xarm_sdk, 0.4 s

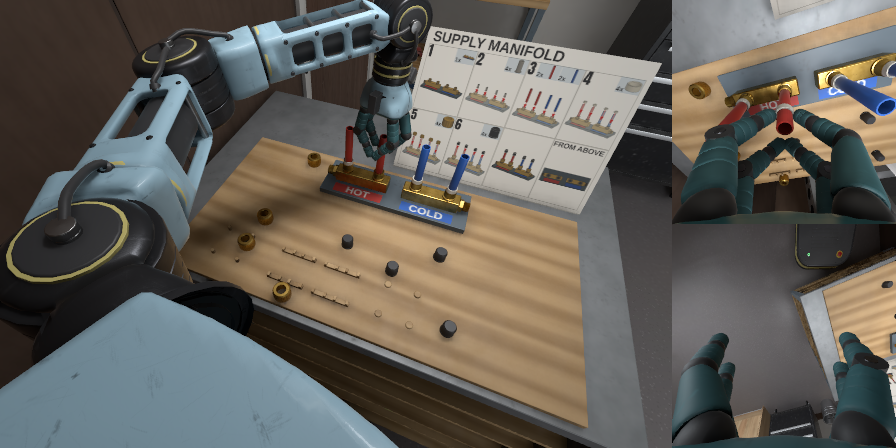R 447 -320 360, 0 0 -100, 0 100 0, 112, tips 19 -66 131, 19 66 131, -19 66 131, -19 -66 131. L 518 335 151, -9 -1 -100, 12 -99 0, 17, tips 18 17 131, 19 -16 131, -19 -5 131, -19 8 131. Base. Head 44 53. Camera 107 51 560, 43 42 -80, 69 -72 0
right.set_servo_cartesian([446.8, -320.3, 360.1, -180.0, -0.1, 180.0])
right.set_gripper_position(850)
right.move_thumb(18.6, -65.9, 131.1)
right.move_index(18.6, 65.8, 131.2)
right.move_middle(-18.6, 65.8, 131.2)
right.move_ring(-18.6, -65.8, 131.2)
left.set_servo_cartesian([518.4, 334.7, 150.8, -179.9, 4.9, 6.9])
left.set_gripper_position(126)
left.move_thumb(18.4, 16.9, 131.0)
left.move_index(18.6, -15.8, 130.7)
left.move_middle(-18.6, -5.1, 131.1)
left.move_ring(-18.6, 7.7, 131.2)
base.move(0.0, 0.0, 0.0)
head.move(43.7, 52.8)

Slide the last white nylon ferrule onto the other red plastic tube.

right.set_servo_cartesian([447.0, -320.5, 359.9, -179.9, -0.1, 180.0])
right.move_thumb(18.6, -65.8, 131.2)
right.move_index(18.6, 65.7, 131.2)
right.move_middle(-18.6, 65.7, 131.2)
right.move_ring(-18.6, -65.7, 131.2)
left.set_servo_cartesian([519.0, 334.4, 98.1, -180.0, 4.7, 6.8])
left.set_gripper_position(12)
left.move_thumb(18.4, 13.7, 130.1)
left.move_index(18.6, -10.7, 129.5)
left.move_middle(-18.6, -0.7, 128.9)
left.move_ring(-18.6, 3.3, 129.6)
base.move(0.0, 0.1, 0.0)
